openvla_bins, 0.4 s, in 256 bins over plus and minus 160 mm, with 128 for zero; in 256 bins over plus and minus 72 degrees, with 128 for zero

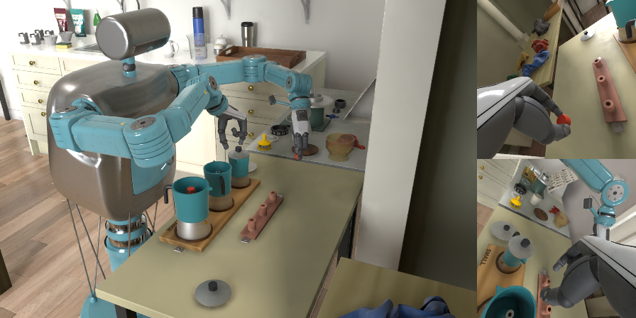R -15 -48 1301, 2 90 44, 82 -27 51, 23, tips 15 21 124, 15 73 125, 6 44 72. L 189 -17 1350, 3 90 43, -9 -43 90, 9, tips 15 -29 124, 16 -61 125, 7 -45 62. Base. Camera 740, -2 -90 -44

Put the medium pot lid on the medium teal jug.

120 160 61 128 128 128 60 128 128 128 128 128 128 128 128 129 55 125 110 128 136 133 0 128 128 128 128 128 128 128 128 128 128 128 128
